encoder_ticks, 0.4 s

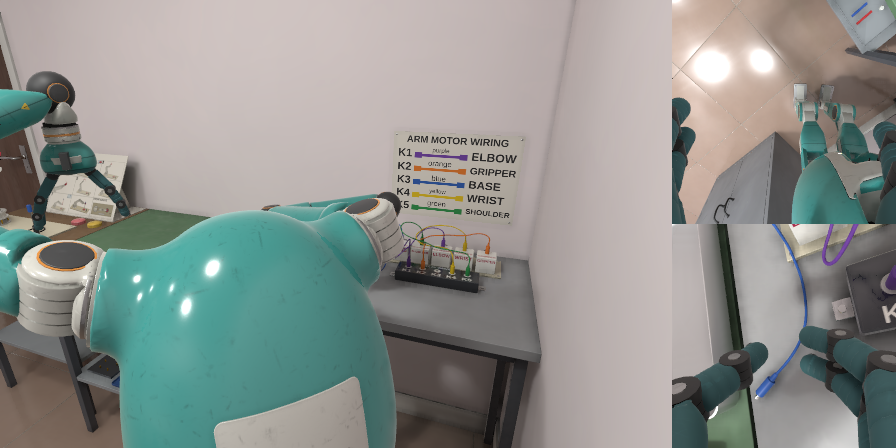R joints 97 -4 108 124 -42 -87 47, 442 -490 920, 53 -21 -82, -75 -56 -35, 22, tips 0 -20 146, 12 19 147, -12 19 147. L joints 115 82 -61 112 -58 109 -27, 366 244 1179, 0 0 -100, 0 -100 0, 126, tips 0 75 145, 12 -74 147, -12 -74 147. Torso joints 461. Base. Camera -541 104 1453, 85 -39 -36, -42 -91 -1
3149,2004,3273,3464,1567,1055,2584,22,0,-20,146,12,19,147,-12,19,147,3355,2986,1356,3326,1384,3288,1746,126,0,75,145,12,-74,147,-12,-74,147,461,0,0,2048

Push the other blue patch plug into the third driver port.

3215,1975,3257,3370,1339,1122,2858,22,0,-21,146,12,19,147,-12,20,147,3355,2986,1356,3326,1384,3288,1746,126,0,75,145,12,-74,147,-12,-74,147,461,0,0,2048
